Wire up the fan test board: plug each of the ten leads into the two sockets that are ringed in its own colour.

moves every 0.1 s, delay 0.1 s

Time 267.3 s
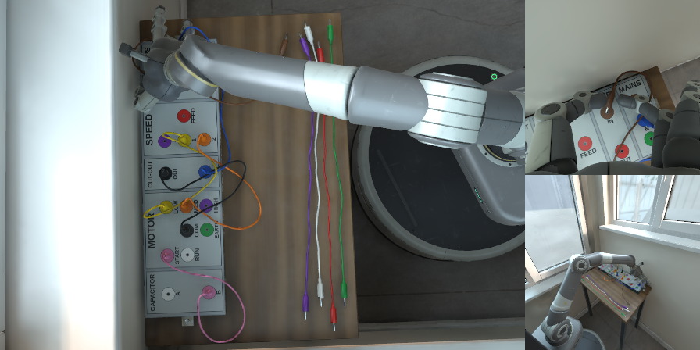C583 R440829340453587519538500593015t500479658i530622660m500518660r470625656e564744302

R500506500
hold
hold
Rt500505500i500503497m500494499
hold
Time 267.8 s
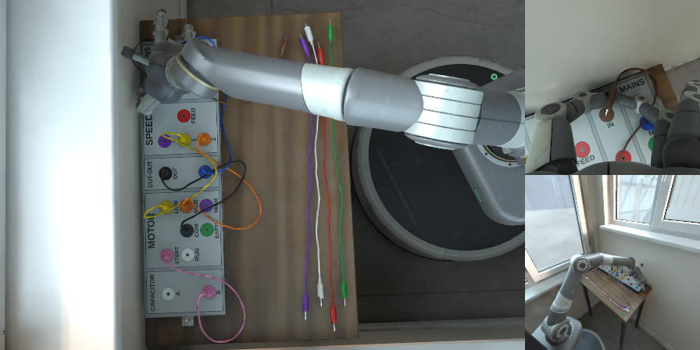C583 R440833340453587519538500593015t500479658i530622660m500518660r470624657e563745302

Rm500495500
Rt500504500m500495500
Rt500501499i500503497m500496498r500499501
Rt500503497i500499501m500491494r500493506
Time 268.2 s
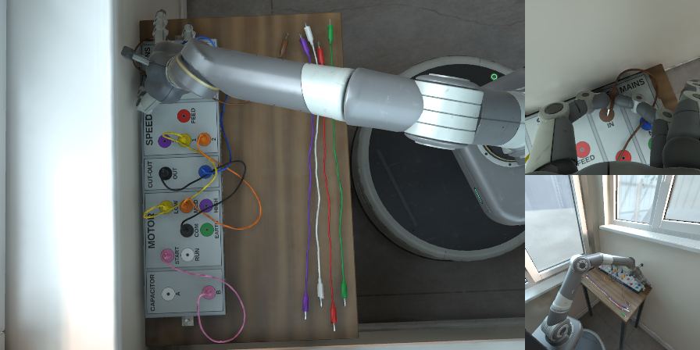C583 R440833340453587519538500593007t500484658i530621660m500514661r470624657e563745302

Rt500506496i500495504m500488492
Rt500506496i500493506r500492506
R501498500t500507496i500492506m500487493r500492506
R501495500i500493505r500492506
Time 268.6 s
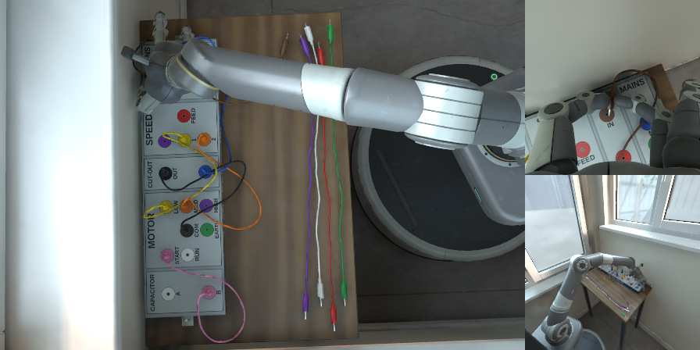C583 R440833340453587519538500593005t500484657i530617664m500512660r470618663e563745302

R502489500i500495503r500492505
R503485499t500508496i500498501r500492505
R505482497r500492505
R507480494r500492505
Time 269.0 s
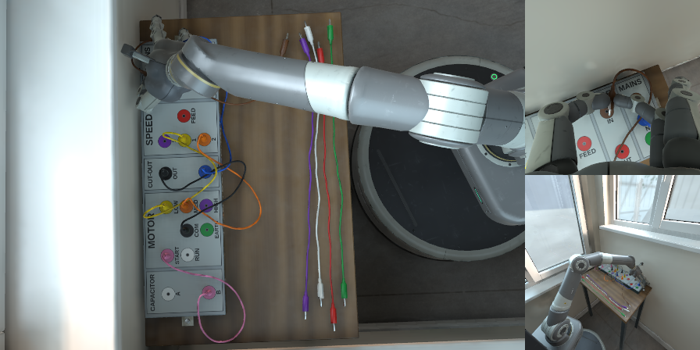C583 R441828339453586519538500593004t500484657i530604673m500512660r470607670e566743301

R509479488m500486492r500492504
R510481481
R509484474
R508487469r500496501
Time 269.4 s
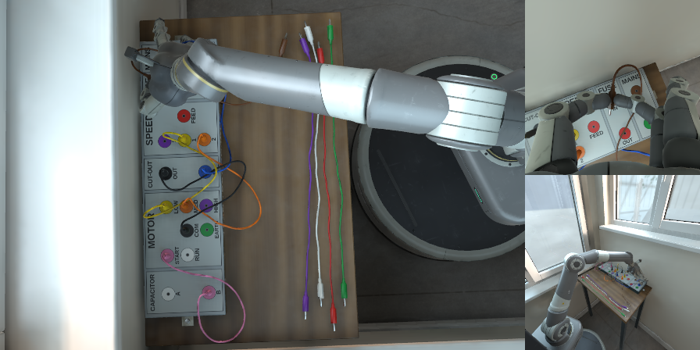C583 R444820334453586519538501593004t500484657i530603673m500512660r470598675e571740300

R506491472
R504495481
R501498490500500499500
R500499496
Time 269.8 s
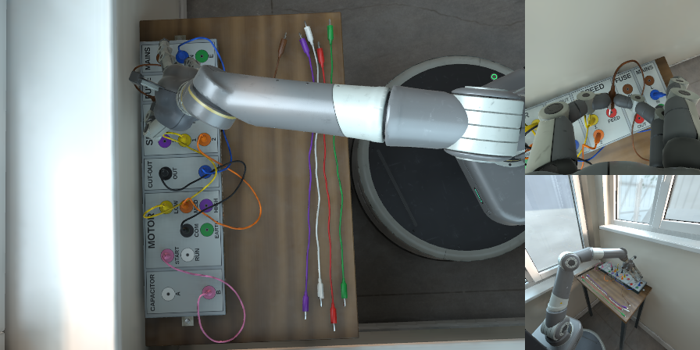C583 R447816323453586519538500593004t500484657i530603673m500512660r470594676e575738295

hold
hold
R512499500
R526498500
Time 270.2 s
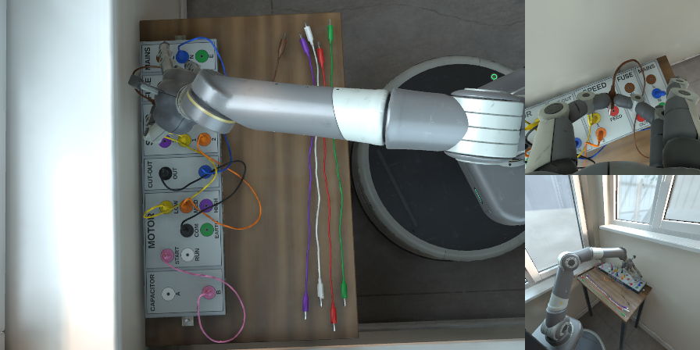C583 R448816322454587519538500593004t500484657i530603673m500512660r470594676e577737295

R538495500500501500500
R543496499501503499500
R547497498501508497500e537484508
R548497496501514496500
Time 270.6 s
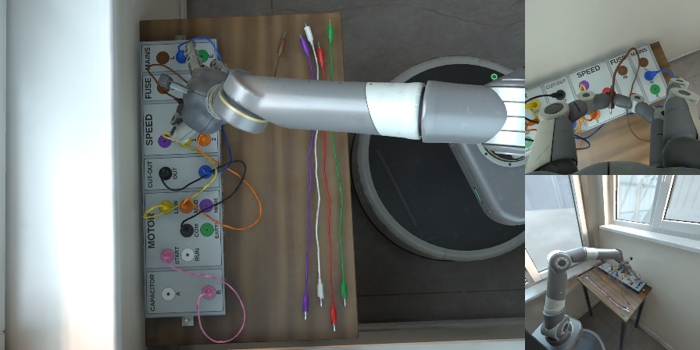C583 R462814322454587520540500592003t500484657i530603673m500511660r470594676e589731297

R547498491502520494500
R545500485504525493500
R541502481506529494500
R537504478508530495500
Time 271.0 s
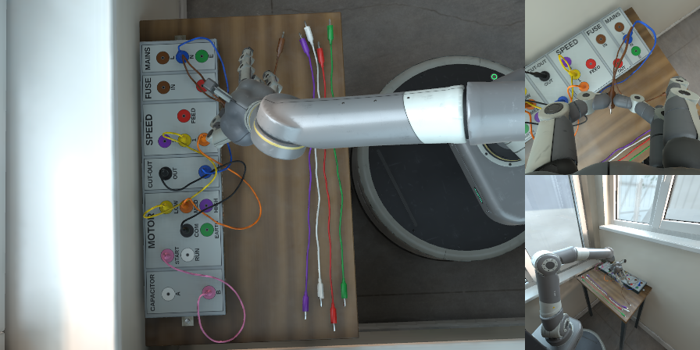C583 R483814319468589533563494577003t500484657i530603673m500511660r470594676e601727298

R533508471509530495500
R528510464510529496500
R520513458509524498500
R512515455507517499500
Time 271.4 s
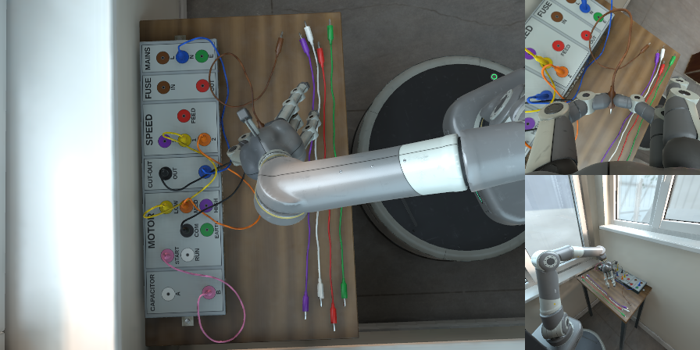C583 R499816307492584553589483542003t500484657i530603673m500511660r470594676e598730285

R506517454505512499500
R503517453504508499500
R502517453502504499500
R503518454
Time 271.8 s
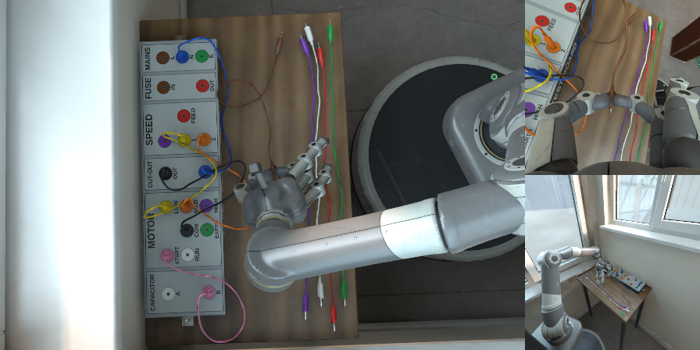C583 R503823287503579561596480521003t500484657i530603673m500511660r470594676e592739268

R503521458500501500500
R502525461
R501525470
R501523480
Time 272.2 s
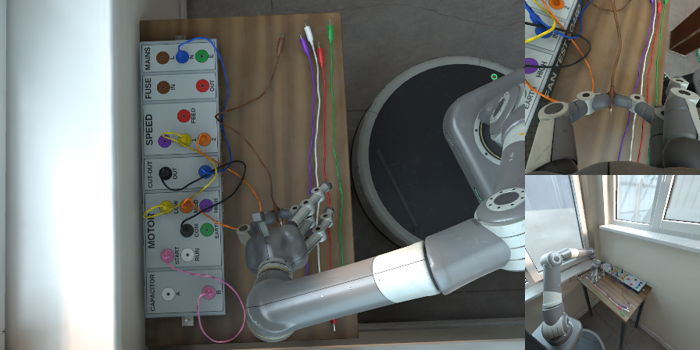C583 R504832268505579561596479519003t500484657i530603673m500511660r470594676e589748257

R500519490
R500515496t500506497i500504498m500490495
R500508501t500502499i500501499m500497498
Rt500499500i500501500m500501500
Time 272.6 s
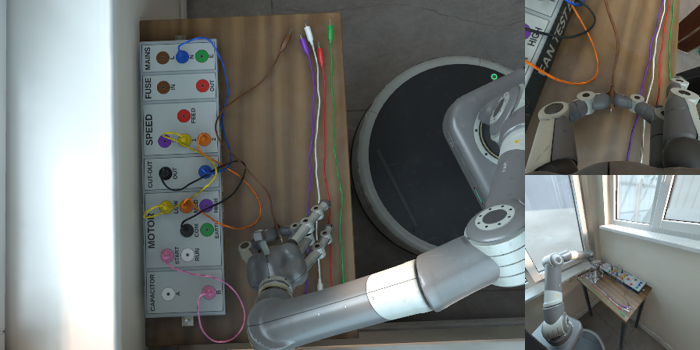C583 R504841262505579562596479519003t500484657i530603673m500511660r470594676e587752253

R500501500t500498500i500499501m500502500
Rt500496500i500496503m500503500
Rt500496500m500503500
Rt500498500i500507496m500504500r500510495
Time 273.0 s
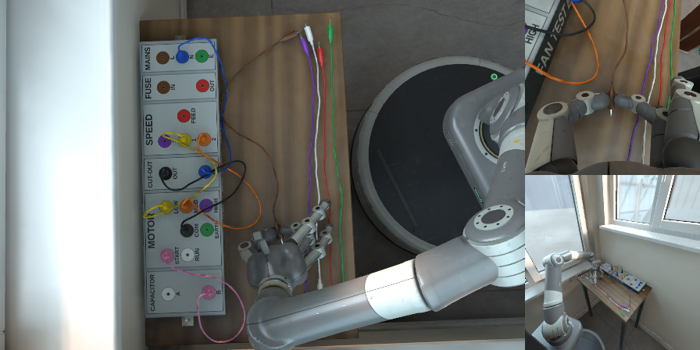C583 R504842262505579561596479520007t500483657i530604673m500513660r470595676e587752253

Rr500519490
R500499501i500516489r500528482
R500494501i500511492r500518488
R500488500i500515488r500512491
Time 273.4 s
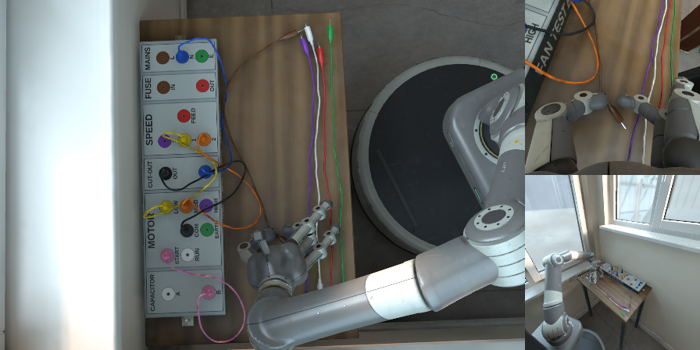C583 R504842262505579561596479520013t500481657i530608670m500517660r470612667e587752253

R500483500
R500481500
R500481500i500509492r500501499
R500484500i500505496
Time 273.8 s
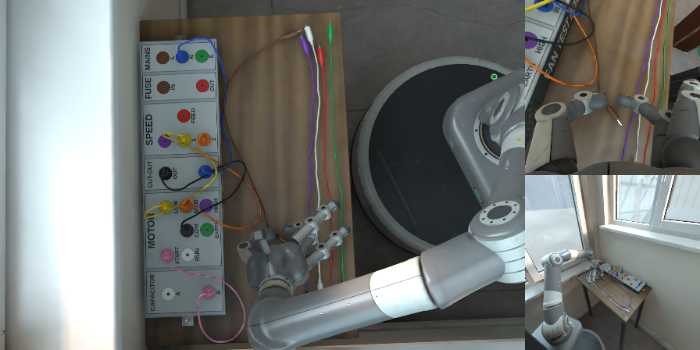C583 R504834262505579561596479520013t500481657i530619662m500517660r470624657e589750255

R500490501i500505496
Ri500504496
Ri500502498
Ri500503497
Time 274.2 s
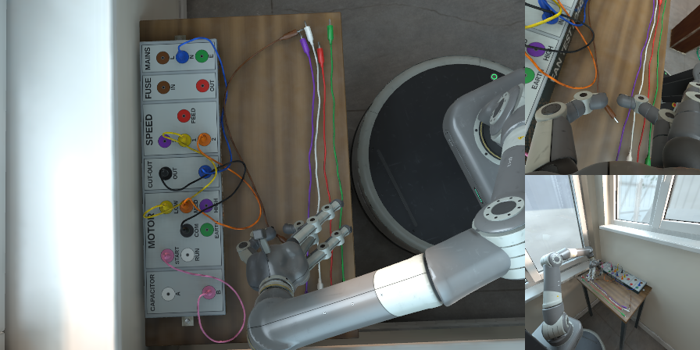C583 R504831262505579561596479520013t500481657i530622660m500517660r470624657e589749256

R500499501
R500489506499498497500
R500477514498495493500
R501465525496491488500
R502460535495487483500
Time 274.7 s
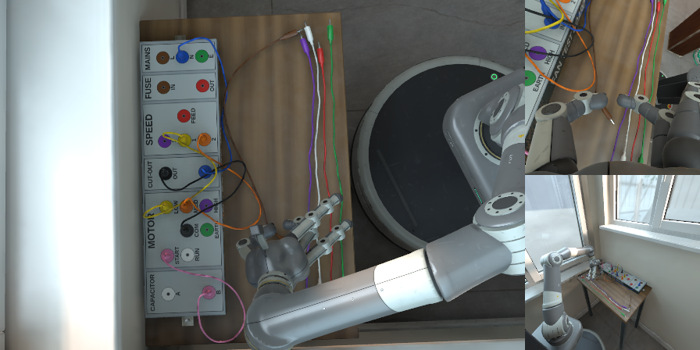C583 R504825265506580560594475524013t500481657i530622659m500517660r470625657e589747258

R502464546493484480500
R501474553492483477500
R502486557491481476500
R502496557489480477500
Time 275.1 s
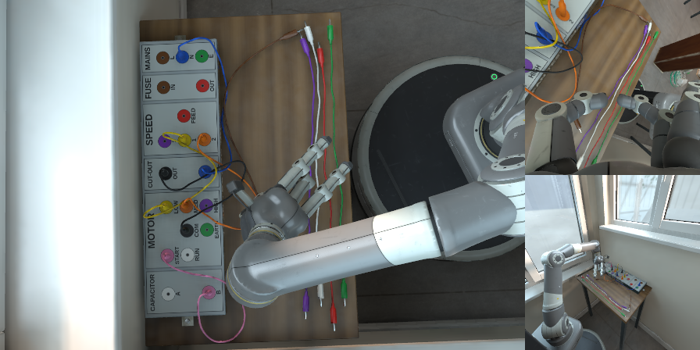C583 R505810284517582554575453548013t500481657i530622659m500517660r470625657e588739272

R502500556488480478500
R502501555487481478500
R502501554486480479500
R502501554485480480500
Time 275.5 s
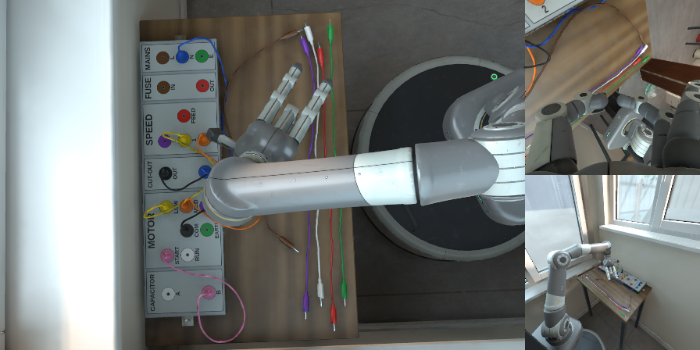C583 R506810309531583546537445575013t500481657i530622659m500517660r470625657e583737283

R502501555484480480500
R502501556483480481500
R502501558483481483500
R503503560482481484500
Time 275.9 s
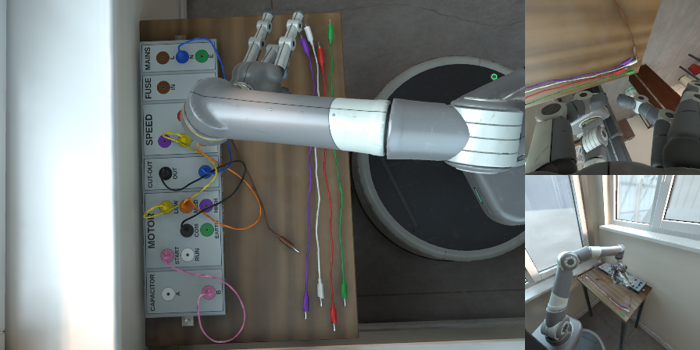C583 R507810333544582536496461592013t500481657i530622659m500517660r470625657e574739293

R503513557482482485500
R502526552484484487500
R501539536488489491500
R501545521493493495500
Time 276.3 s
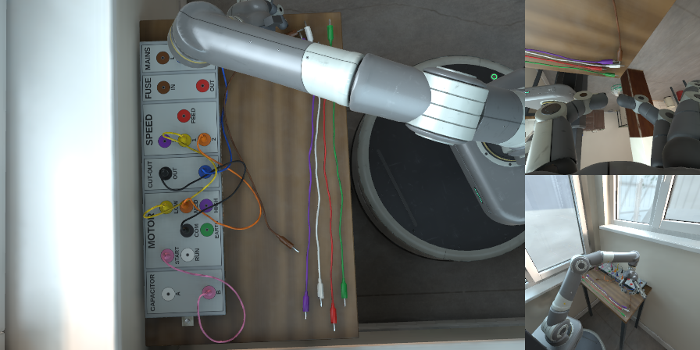C583 R509816358554580527466492594013t500481657i530622659m500517660r470625657e563745305

R501537509497496498500
R500524502
R500511500
R500504499
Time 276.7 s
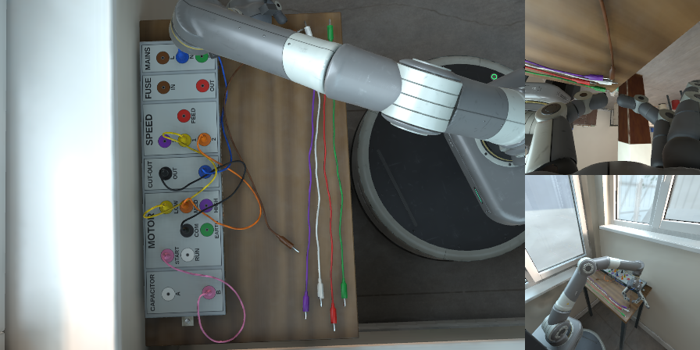C583 R509832364557579525460500592013t500481657i530622659m500517660r470625657e556750308

hold
hold
R500507499
R500515499
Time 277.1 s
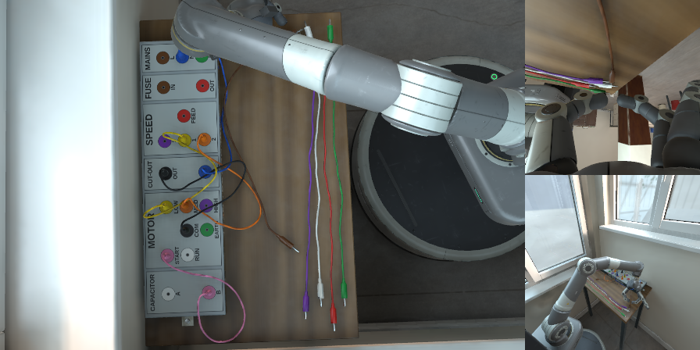C583 R509833364556579525460500591013t500481657i530622659m500517660r470625657e557750308

R499520500
R500520500
R500517500
R500512500
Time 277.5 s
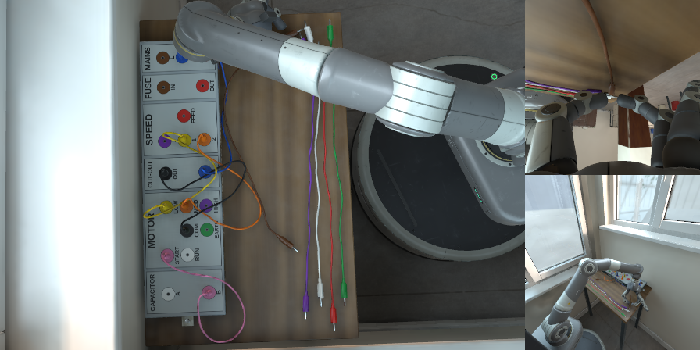C583 R509841364556579525460500592013t500481657i530622659m500517660r470625657e554752308

R500506500
hold
hold
Rt500504501i500502498m500496500
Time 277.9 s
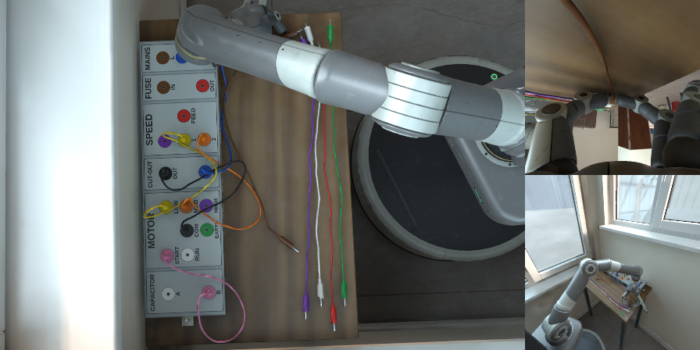C583 R509844364556579525460500591013t500481657i530622659m500517660r470625657e554753308

Rt500505501m500495500
Rm500495500
Rt500504500m500495500
Rt500501498m500496497r500499501
Rt500501498i500500499m500495497r500495504
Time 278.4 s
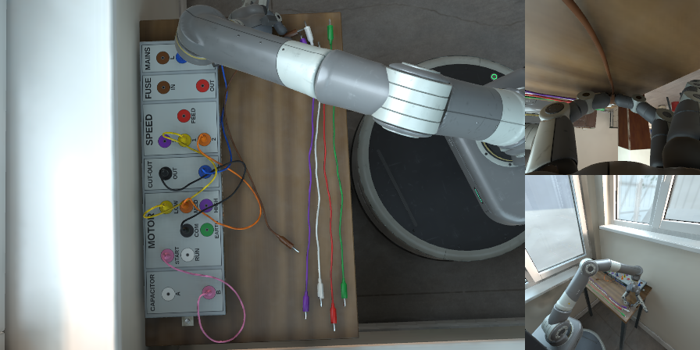C583 R509844364556579525460500591006t500484659i530621660m500514661r470625657e554753308

R500499500t500503498i500499500m500494497r500494505
R500494500r500494505
R500488500i500502499r500495504
R500482500t500504498i500502498r500494504
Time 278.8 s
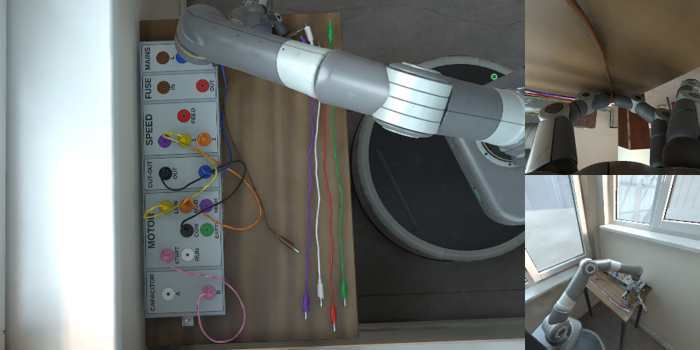C583 R509842364556579525460500591004t500484658i530616665m500512660r470619662e554752308

R500479500t500505498i500499500m500494497r500492505
R500481500t500505497i500495503m500493496r500492505
R500484500i500492506m500492496r500492505
R500489500t500506497i500492505m500491495r500493504
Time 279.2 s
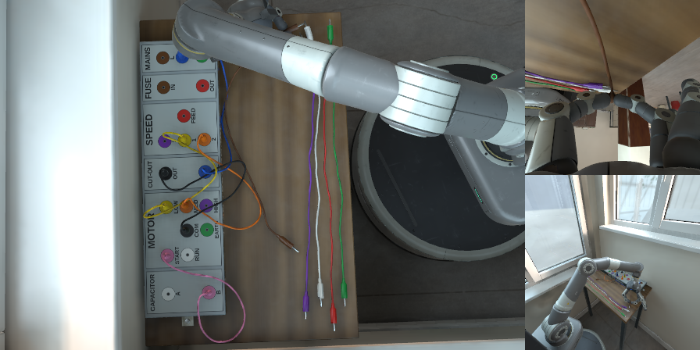C583 R509835364556579525460500591004t500485658i530615664m500512660r470611667e556751308

R500494500i500492505r500493504
Ri500492505r500493504
Ri500492505r500494503
Ri500492505r500494503
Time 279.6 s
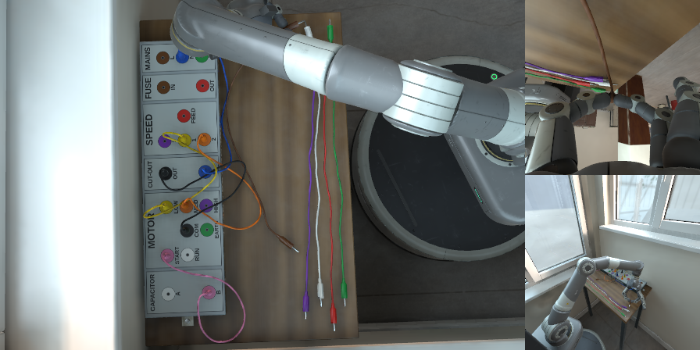C583 R509831364556579525460500591004t500485658i530606671m500512660r470603672e557750308

Ri500494503r500494503
R500498500t500507496i500497501m500489494
R496489499499500504500t500509495m500487493
R490479497499501510500i500498501m500486492
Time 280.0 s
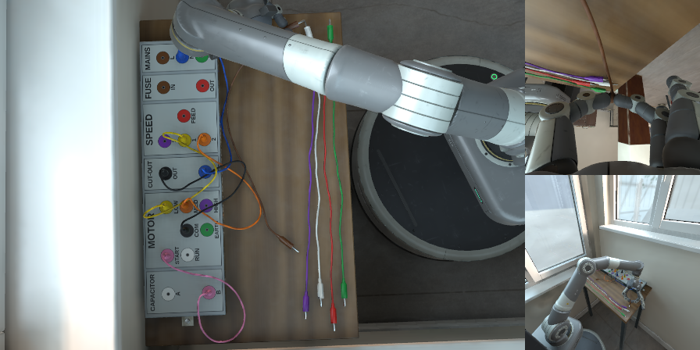C583 R509831364556579525460500591004t500485658i530598675m500512660r470596675e558749308

R484469496498502517500i500497501
R479465496497502523500
R475466496497503526500t500510494m500484491
R473472494496503527500t500512493m500482489
